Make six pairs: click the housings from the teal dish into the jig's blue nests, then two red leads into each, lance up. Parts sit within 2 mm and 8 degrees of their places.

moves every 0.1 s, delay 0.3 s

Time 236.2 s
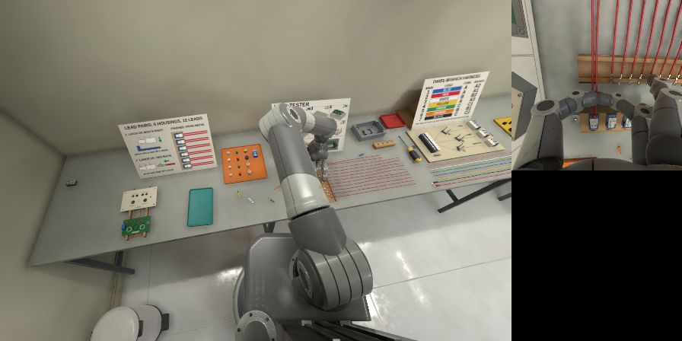C558 R580738404503600492517492402000t500491659i530595676m500508662r470594676e519610356

R494500499
R495500499
hold
hold
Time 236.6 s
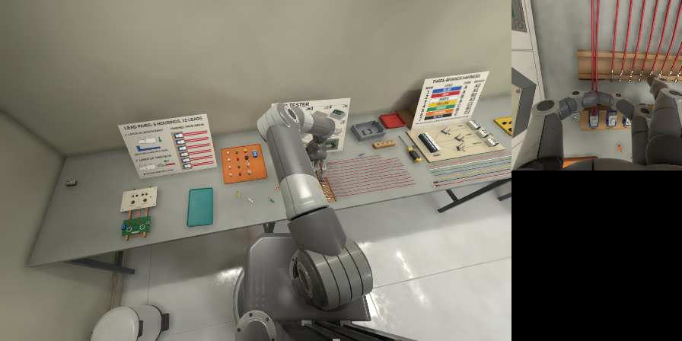C558 R578738404503600492517492402000t500491659i530595676m500508662r470594676e517609355

hold
hold
hold
R495499499
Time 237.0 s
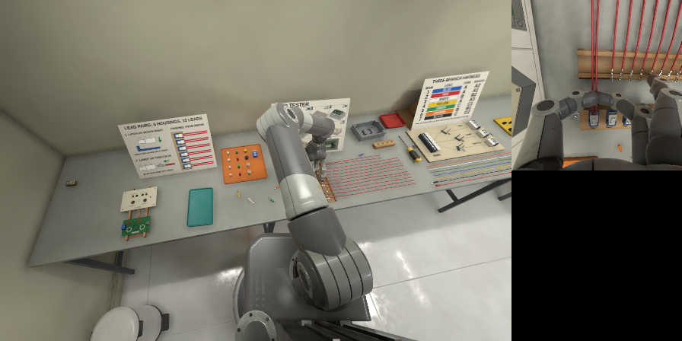C558 R577738404503600492517492402000t500491659i530595676m500508662r470594676e517609355

R494499499
hold
hold
hold
hold
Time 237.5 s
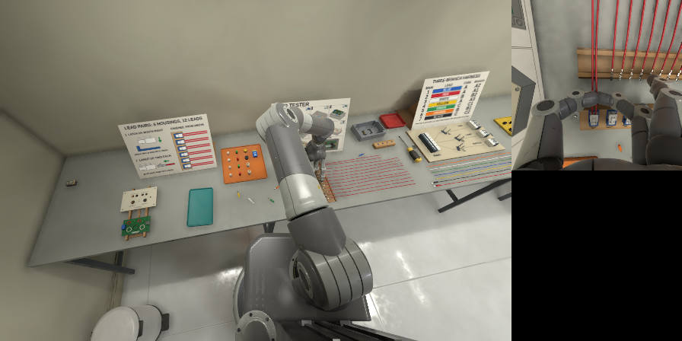C558 R577738403504600492517492402000t500491659i530595676m500508662r470594676e517609355

hold
R499500500
R502500501
R503499501
R504499500
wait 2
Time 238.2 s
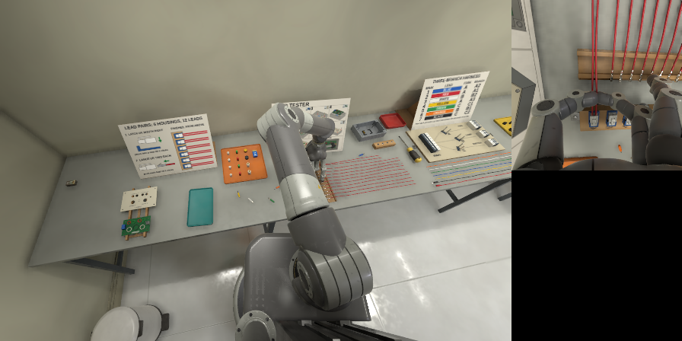C558 R578738404503600492517492402000t500491659i530595676m500508662r470594676e518610355

hold
R504500501
R507500501
R507500501
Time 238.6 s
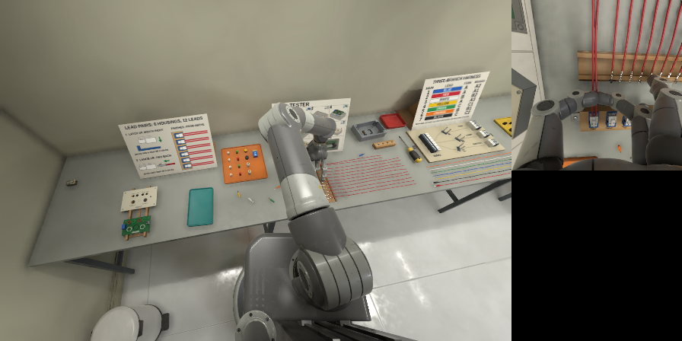C558 R579738404503600492517492402000t500491659i530595676m500508662r470594676e519610355

R505500501
hold
hold
hold
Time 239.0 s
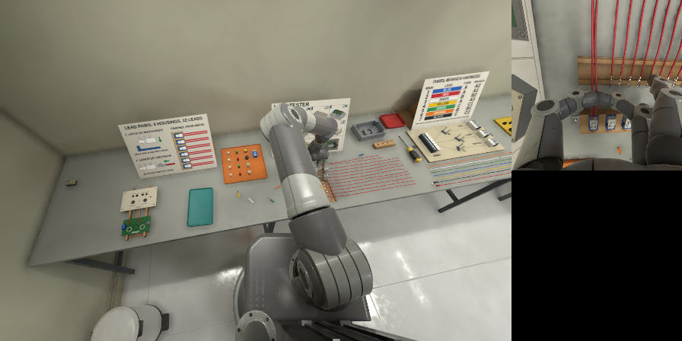C558 R581738404503600492518491402000t500491659i530595676m500508662r470594676e520610356

hold
R497499500
R495499499
R493500499
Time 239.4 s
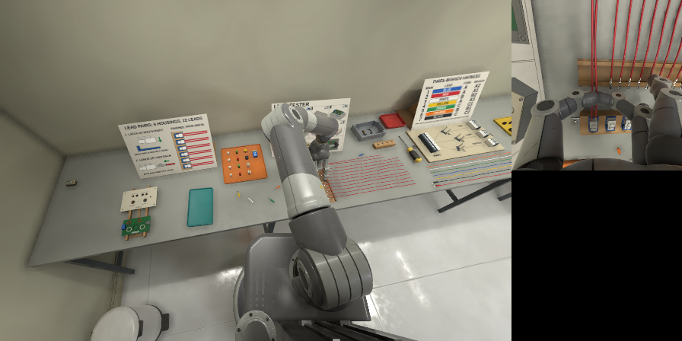C558 R582738404503600492517492402000t500491659i530595676m500508662r470594676e521610356

R493500498
R494500499
R494500499
R494500499
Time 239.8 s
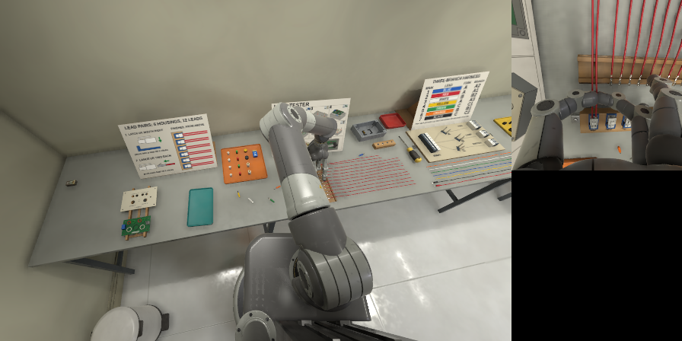C558 R580738404503600492517492402000t500491659i530595676m500508662r470594676e519610356

R494500499
hold
hold
hold
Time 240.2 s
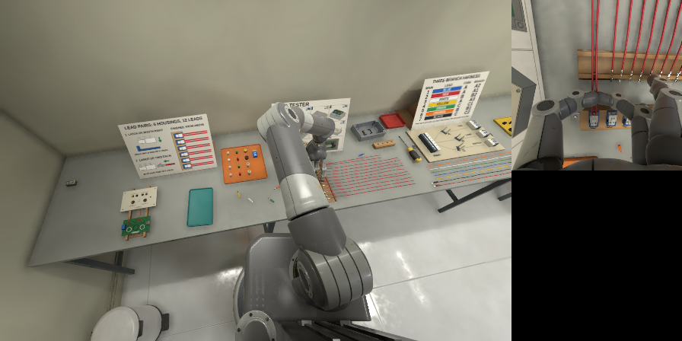C558 R578738404503600492517492402000t500491659i530595676m500508662r470594676e517609355

R495500499
R494500499
hold
hold
hold
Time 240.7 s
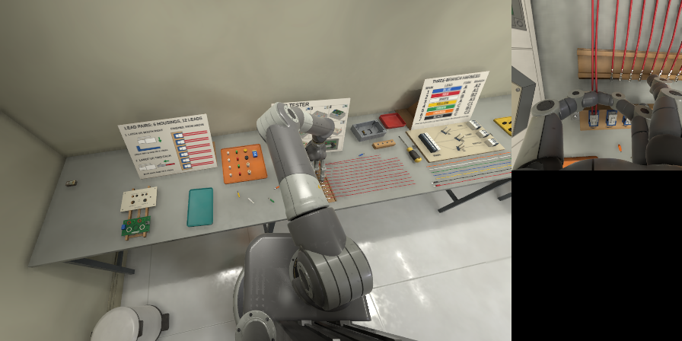C558 R577738403503600492517492402000t500491659i530595676m500508662r470594676e517609355

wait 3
R499499500
R502499500
R503500500
R504499501
hold
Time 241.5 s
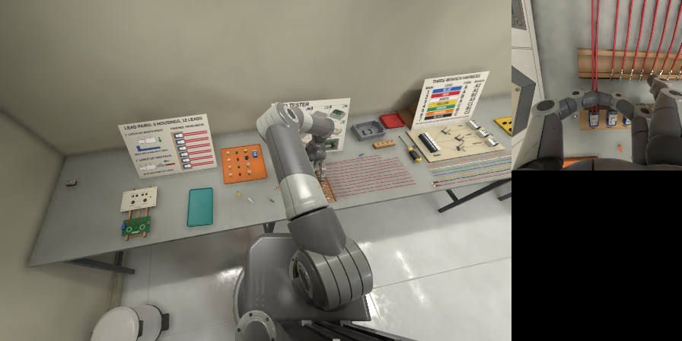C558 R578738404503600492517492402000t500491659i530595676m500508662r470594676e517609355

hold
R502500500
hold
hold
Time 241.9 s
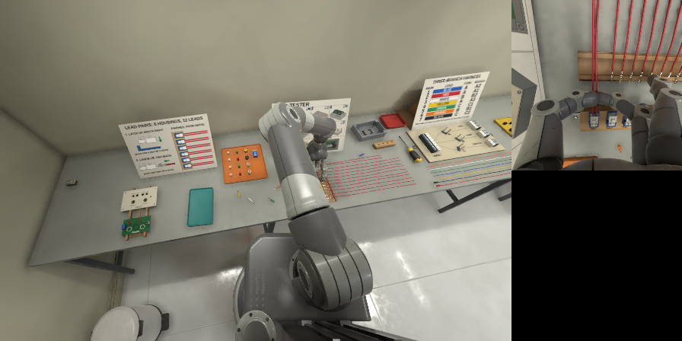C558 R579738404503600492517492402000t500491659i530595676m500508662r470594676e519609356

R500500500
hold
R502500500
R505500501
R506499501
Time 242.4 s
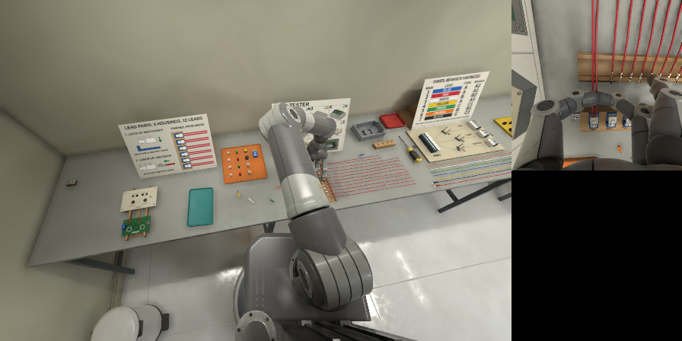C558 R579738404503600492517492402000t500491659i530595676m500508662r470594676e519609356

R506500501
hold
hold
hold
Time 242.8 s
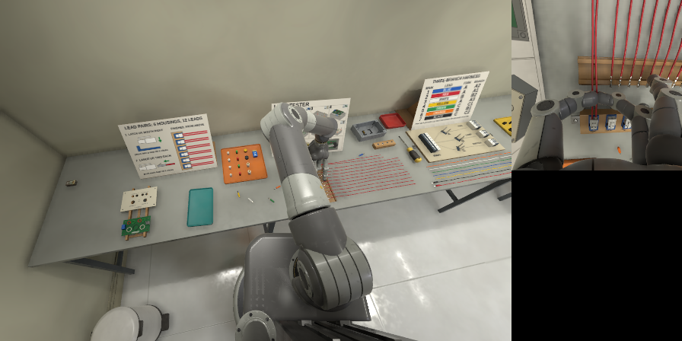C558 R581738404503600492518492402000t500491659i530595676m500508662r470594676e520610356

hold
hold
R497500500
R494500499
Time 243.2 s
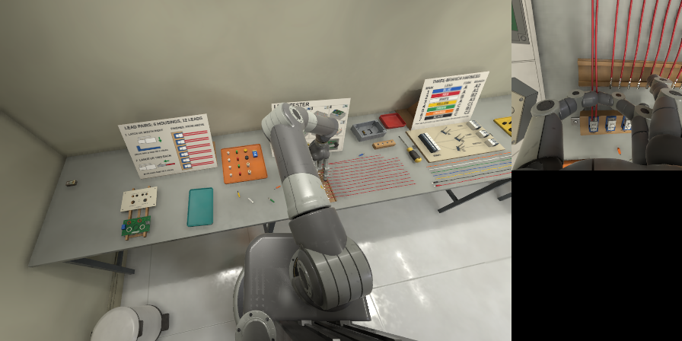C558 R582738404503600492517492402000t500491659i530595676m500508662r470594676e521610356

R493500499
R494500499
R494500498
R494500498
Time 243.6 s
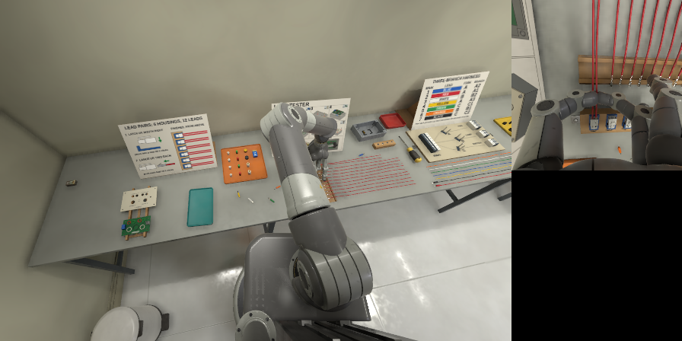C558 R580738404503600492517492402000t500491659i530595676m500508662r470594676e520610356

R494500499
R494500499
hold
hold
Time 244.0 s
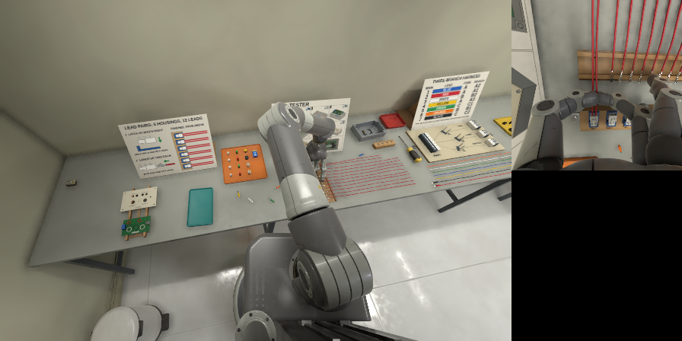C558 R578738404503600492517492402000t500491659i530595676m500508662r470594676e518609355

hold
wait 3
R499500500
R501500501
R502499501
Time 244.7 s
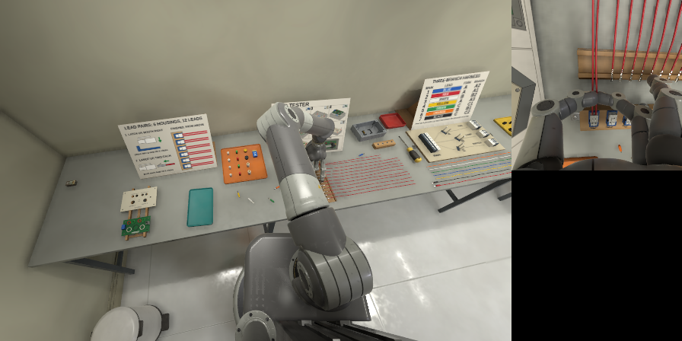C558 R577738403503600492517492402000t500491659i530595676m500508662r470594676e517609355

R502499500
hold
R501500500
hold
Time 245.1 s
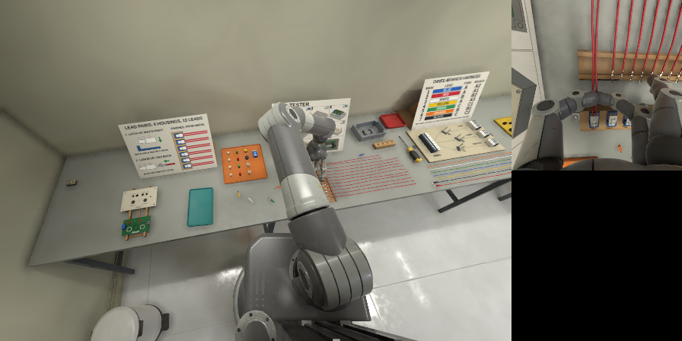C558 R578738404503600492517492402000t500491659i530595676m500508662r470594676e519609355

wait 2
R503500501
R506500501
R508500501
R509500502
R504501501
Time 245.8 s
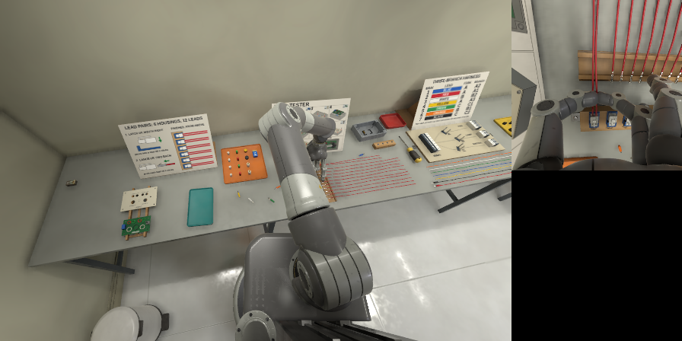C558 R579738404503600492517492402000t500491659i530595676m500508662r470594676e519610356

hold
hold
hold
hold
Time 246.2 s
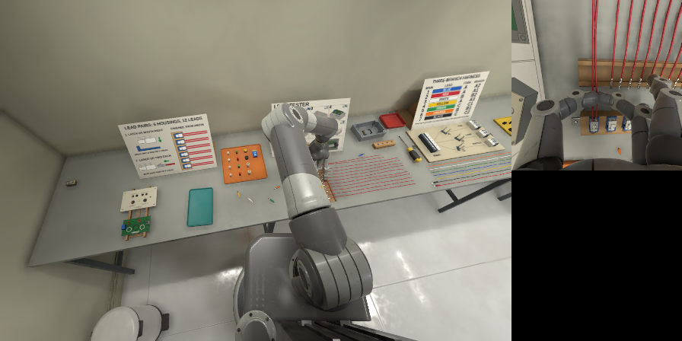C558 R581738404503600492517491402000t500491659i530595676m500508662r470594676e521610356

R498500499
R495500499
R494500499
R494500498
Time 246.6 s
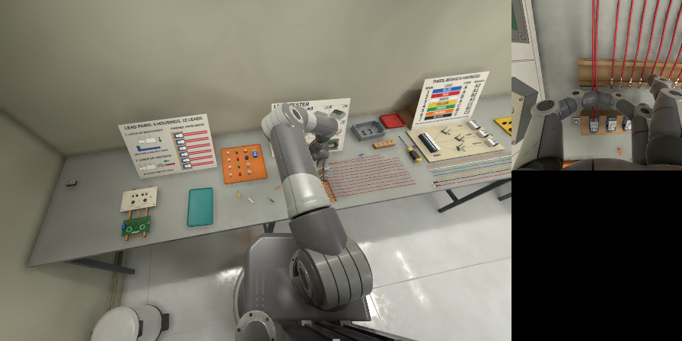C558 R581738404503600492517492402000t500491659i530595676m500508662r470594676e521610356

R494500498
R494500499
R494500499
R495500499
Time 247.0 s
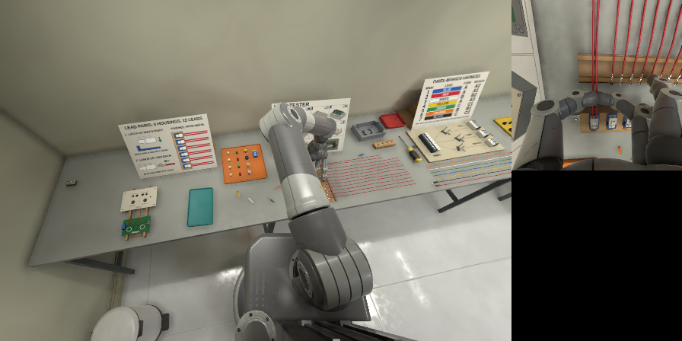C558 R579738404503600492517492402000t500491659i530595676m500508662r470594676e519610356

hold
hold
R496501500
hold
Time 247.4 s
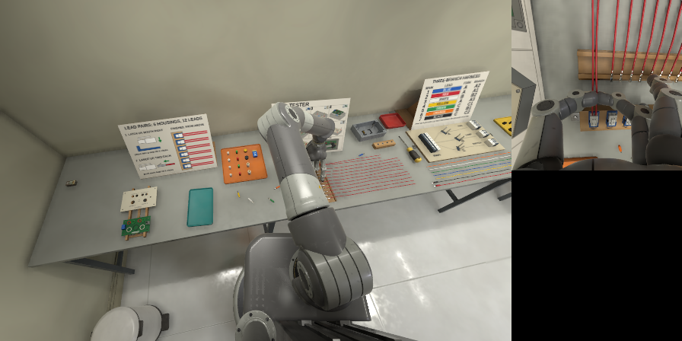C558 R578738404503600492517492402000t500491659i530595676m500508662r470594676e518609355

hold
hold
hold
R498500500
R499500500
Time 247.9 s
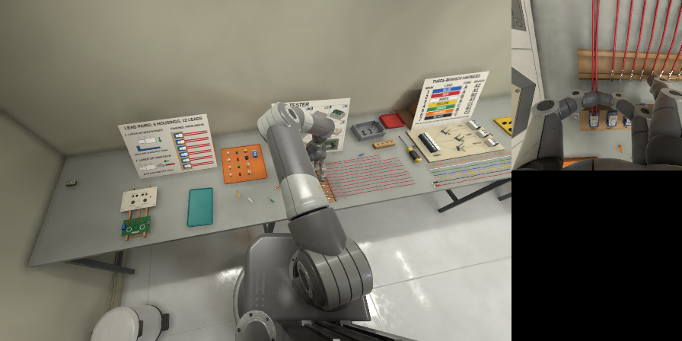C558 R578738404503600492517492402000t500491659i530595676m500508662r470594676e518609355

R500500500
R500500500
R500500500
hold
hold
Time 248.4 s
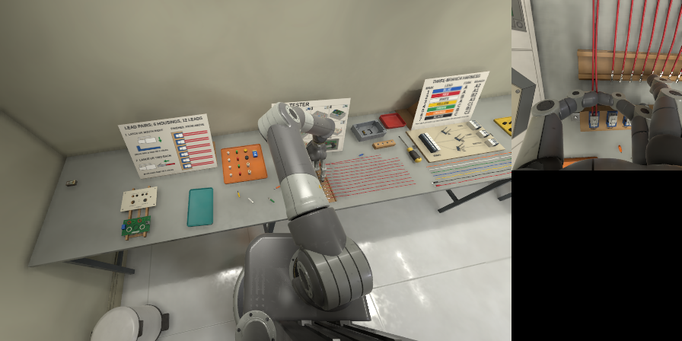C558 R578738404503600492517492402000t500491659i530595676m500508662r470594676e518609355

R501500500
Re499502500
R501499500
hold
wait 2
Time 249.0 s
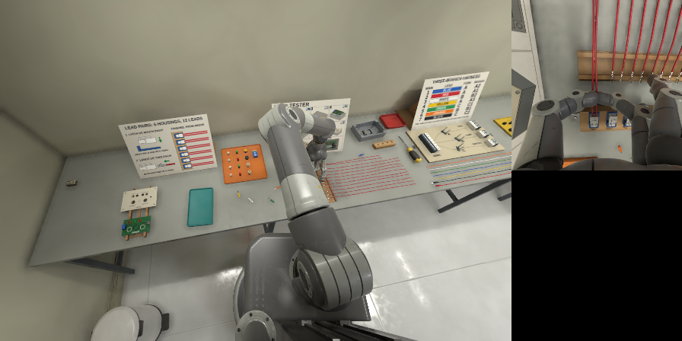C558 R578739404503600492517492402000t500491659i530595676m500508662r470594676e518610355

hold
hold
R501499501
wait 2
R501500500
hold
R502500500
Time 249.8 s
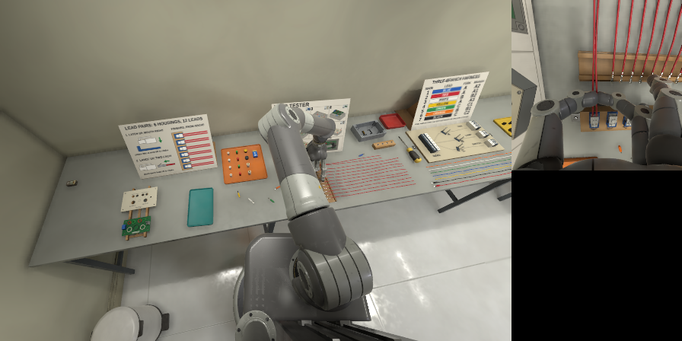C558 R579738404503600492517492402000t500491659i530595676m500508662r470594676e519610356

R504500500
R506500501
R507501501
R505501501
R502500500
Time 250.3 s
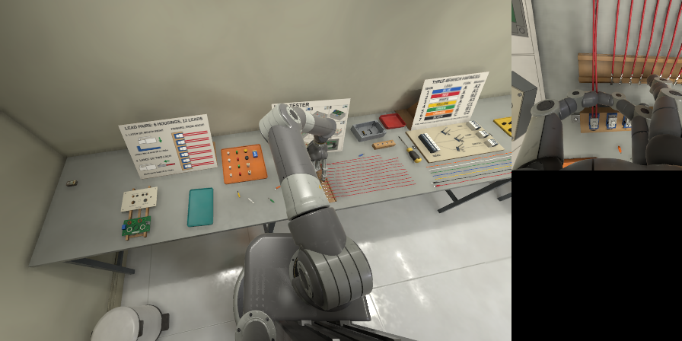C558 R580738404503600492518492402000t500491659i530595676m500508662r470594676e519610356

hold
hold
hold
hold
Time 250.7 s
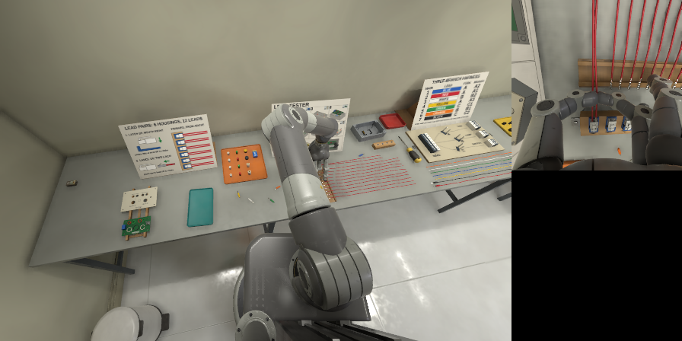C558 R582739404503600492517491402000t500491659i530595676m500508662r470594676e521611356

hold
R499500500
hold
hold
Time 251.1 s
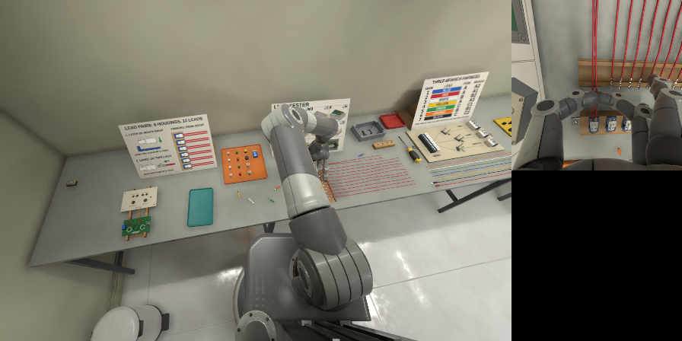C558 R582739404503600492517492402000t500491659i530595676m500508662r470594676e521611356

hold
R498500500
R495500499
R494500499
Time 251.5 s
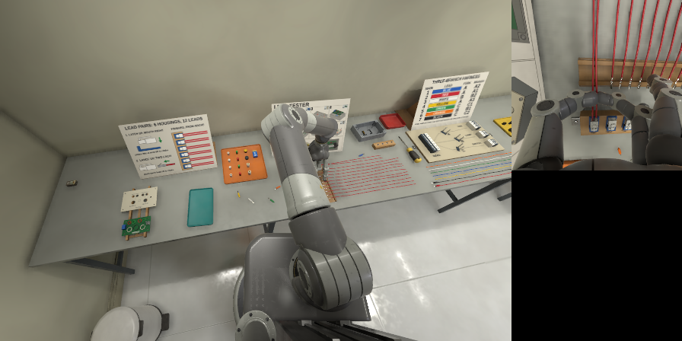C558 R581739404503600492517492402000t500491659i530595676m500508662r470594676e521611356

R495500499
R495500499
R495500499
R496500499
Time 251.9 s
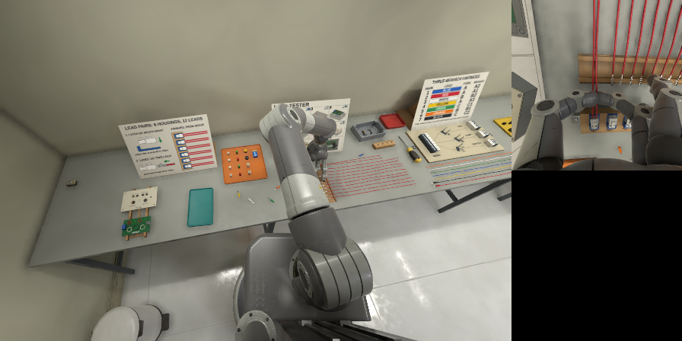C558 R580739404503600492517492402000t500491659i530595676m500508662r470594676e520611356

R496500499
R495500499
R494501499
hold
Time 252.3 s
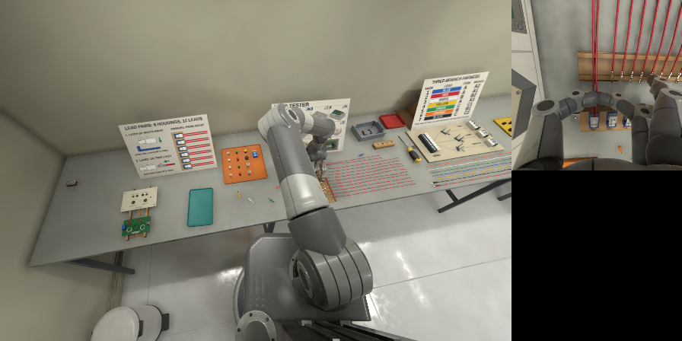C558 R578739404503600492517492402000t500491659i530595676m500508662r470594676e518610355

hold
hold
hold
R498500500
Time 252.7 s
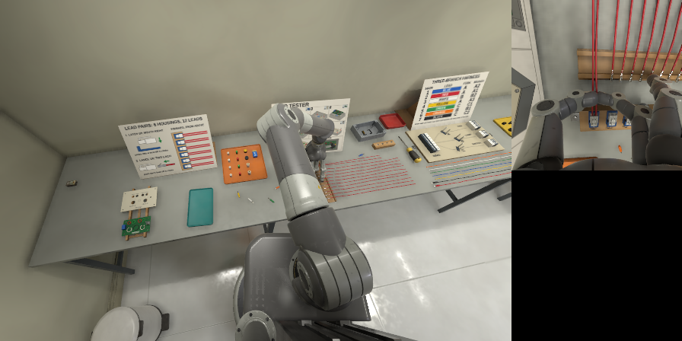C558 R578739404503600492517492402000t500491659i530595676m500508662r470594676e517610355

R499500500
R499500500
R500500500
R500500500
R500500501
R501500501
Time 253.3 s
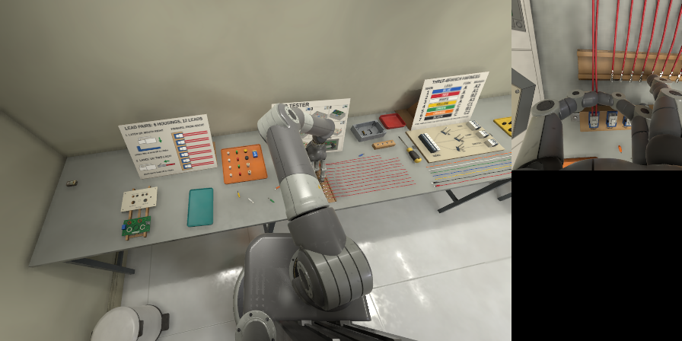C558 R578739404503600492517492402000t500491659i530595676m500508662r470594676e518610355

hold
hold
hold
hold
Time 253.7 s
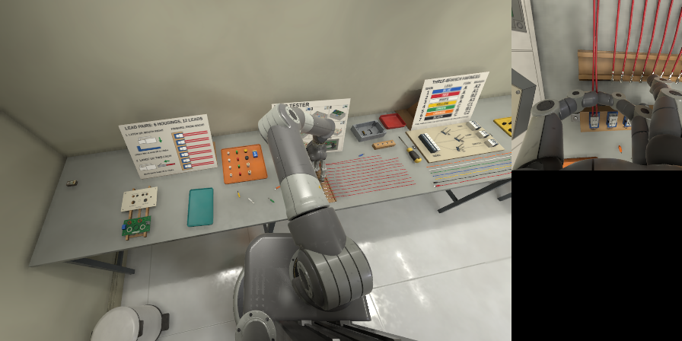C558 R578739404503600492517492402000t500491659i530595676m500508662r470594676e519610356

hold
Rr500501500
R499500500t500511491i500508496m500479485r500508496
Rt500501496i500519489m500493493r500520489
Rt500495499i500522486m500504498r500522487
Rt500494500i500519487m500506499r500519487
R500498500t500494501i500513491m500506500r500513490
R505492499500499500500t500494501i500508494m500503500r500508493
R512488499499499500500i500505496
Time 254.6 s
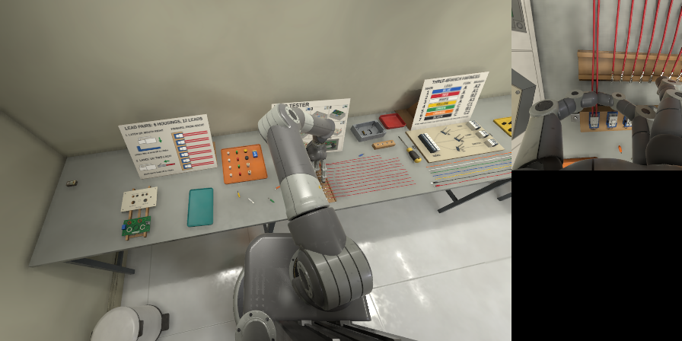C558 R578739404503600492517492402000t500490657i530610668m500508660r470611668e518610356

R525492498498499500500t500499500i500502498
R536500497497498500500t500501500r500504497
R541504496496498500500
R540505496496498500500r500503497
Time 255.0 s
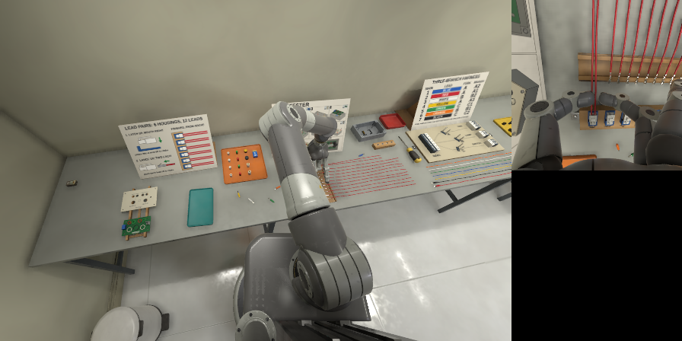C558 R581736404503600492518491402007t500484658i530623658m500513660r470622659e520608356

R529509497
R517515498499499500500
R506515500
R501512500500500500500
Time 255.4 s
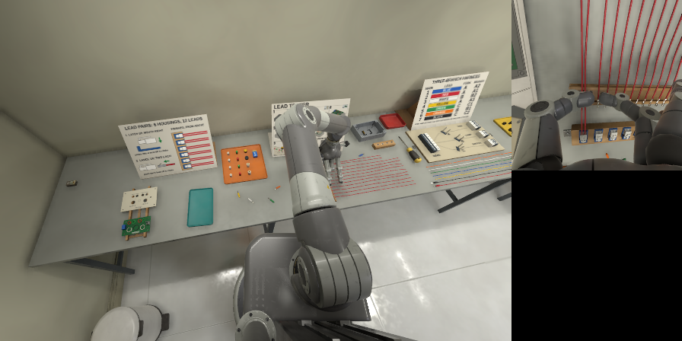C558 R597736402504599486521486403006t500484658i530624657m500513660r470625657e533613358

R500506500
hold
R500500500
hold
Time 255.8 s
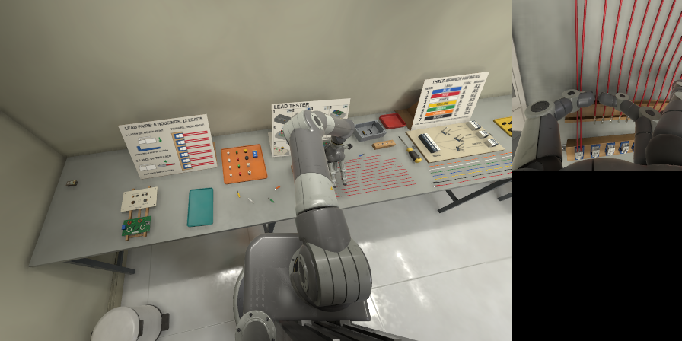C558 R602742402503599485522484404006t500484658i530625657m500513660r470625657e538619358

hold
hold
hold
Rt500505500m500495500
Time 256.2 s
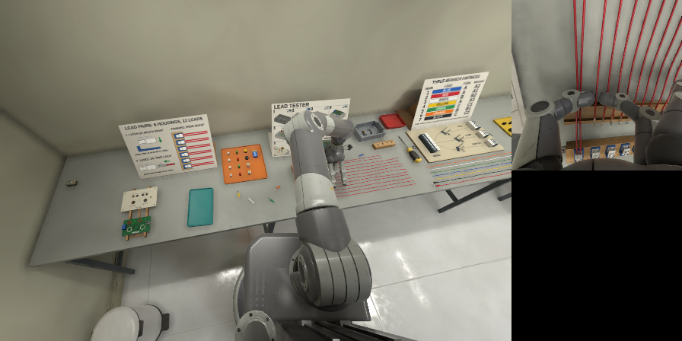C558 R602743401503599485522485404006t500484658i530625657m500513660r470625657e538619358

hold
hold
Rt500504500m500495500
Rt500504500m500495500
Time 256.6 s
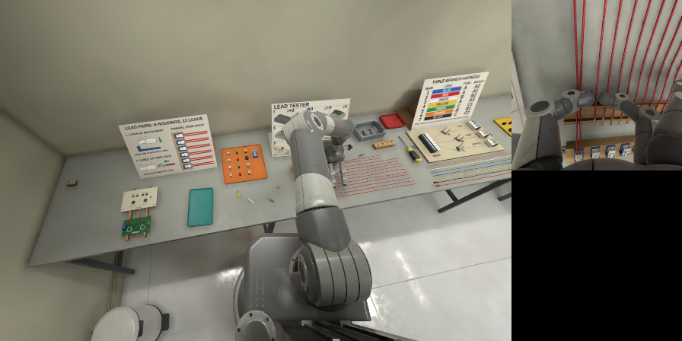C558 R602743401503599485522485404006t500484658i530625657m500513660r470625657e538619358

Rt500504500m500495500
Rt500505499m500495499
Rt500505499
Rt500506496i500497502m500488493r500497503
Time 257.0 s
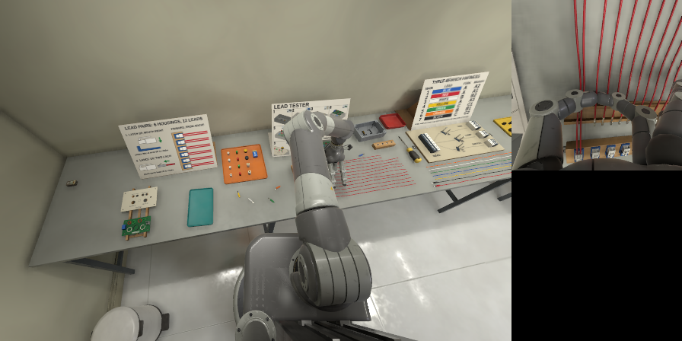C558 R602743401503599485522485404000t500490659i530625657m500508661r470625657e538619358

Rt500512491i500493506m500479485r500493506
R499495499t500517487i500493506m500472478r500493506e495499500
R498487499i500492506m500472479r500492506
R491485497502501500500i500492506r500492506
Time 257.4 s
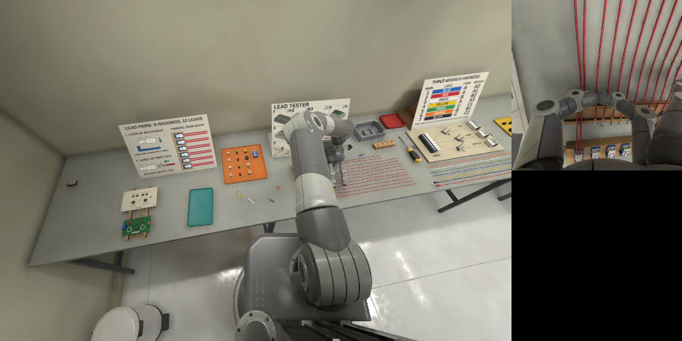C558 R602743401503599485522485404000t500490659i530623658m500508662r470624658e538619358

R482490493505503500500i500492506r500492506
R478495491505503500500i500492505r500492505
R478498492503502500500i500492505r500492505
R483500495502501500500i500492505r500492505
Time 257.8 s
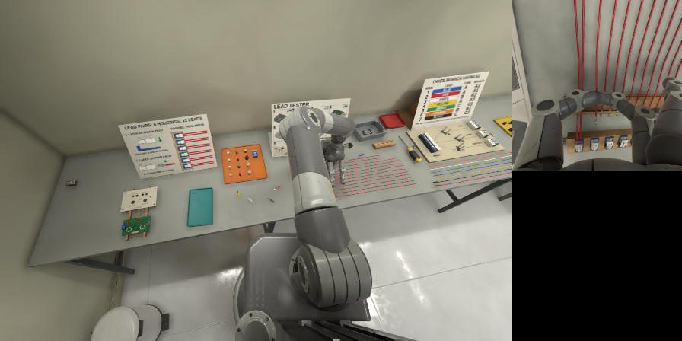C558 R599738401503599488521487403000t500491659i530613666m500508661r470614666e534615358

R488501497i500492505r500492505
R492500498i500492504r500492504
Rr500495502
Ri500496502r500497501
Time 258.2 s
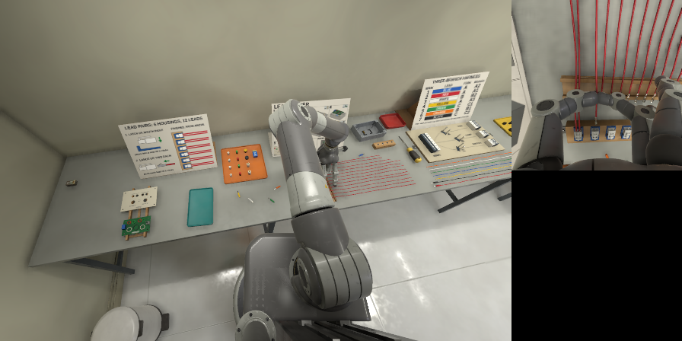C558 R591737398503600493518492402000t500491659i530604672m500508661r470605672e526608357

Ri500497501r500496502
hold
Rr500497501
hold
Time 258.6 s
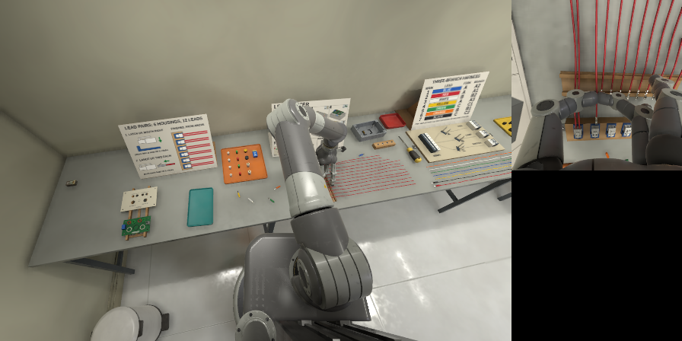C558 R589737397503600493518492402000t500491659i530597675m500508661r470598675e524607356

hold
hold
hold
R499500503
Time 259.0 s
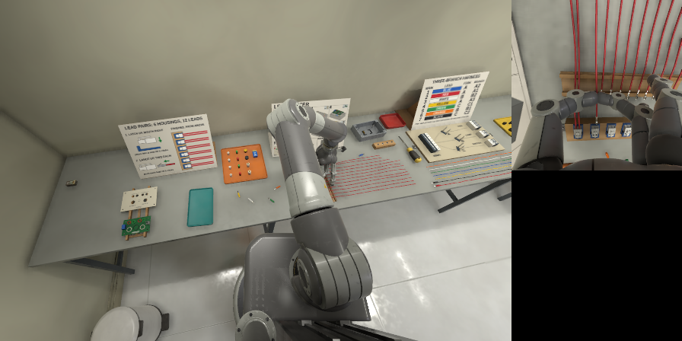C558 R589737397503600493518492402000t500491659i530595676m500508661r470594676e525607356

R497501505
R496501503
R495500500
R495500499
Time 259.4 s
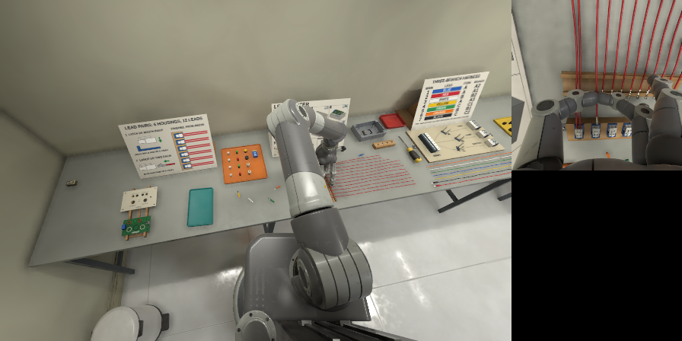C558 R589737398503600493518492402000t500491659i530595676m500508661r470594676e525607357

R496500499
R496500499
R495500499
R495500499
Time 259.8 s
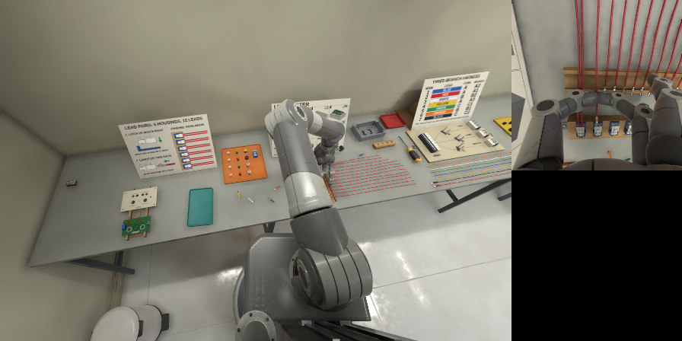C558 R587738398503600493518492402000t500491659i530595676m500508661r470594676e523608356

R496499499
hold
R500500500
hold
